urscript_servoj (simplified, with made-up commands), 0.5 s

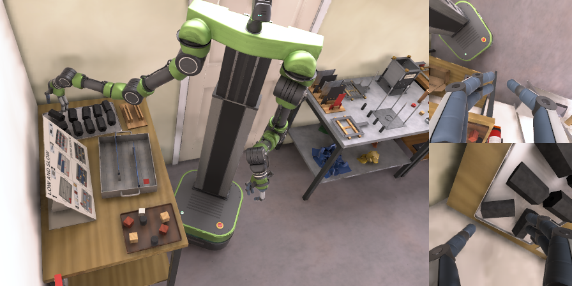R joints 85 37 57 -5 -48 -157, 154 -915 100, 18 -12 -98, 22 97 -7, 86, tips 0 -52 146, 12 51 147, -12 51 147. L joints -14 -21 140 -35 -97 -128, 339 221 156, 0 0 -100, 64 77 0, 21, tips 0 20 146, 12 -18 146, -12 -19 147. Torso joints 708. Base. Camera 1253 71 1484, -65 -6 -76, -27 95 16
right: servoj([1.4904, 0.6425, 0.9868, -0.0792, -0.8360, -2.7399])
right: rq_move(81)
right: set_thumb([0.000, -0.052, 0.146])
right: set_index([0.012, 0.051, 0.147])
right: set_middle([-0.012, 0.051, 0.147])
left: servoj([-0.2382, -0.3650, 2.4412, -0.6181, -1.6906, -2.2286])
left: rq_move(213)
left: set_thumb([0.000, 0.020, 0.146])
left: set_index([0.012, -0.018, 0.146])
left: set_middle([-0.012, -0.019, 0.147])
set_torso([0.708])
set_base([0.000, 0.000, 0.0000])

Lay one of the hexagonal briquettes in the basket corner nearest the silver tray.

right: servoj([1.4907, 0.6475, 0.9633, -0.0800, -0.8096, -2.7361])
right: set_thumb([0.000, -0.052, 0.145])
left: servoj([-0.2401, -0.3648, 2.4410, -0.6198, -1.6916, -2.2276])
left: set_index([0.012, -0.019, 0.146])
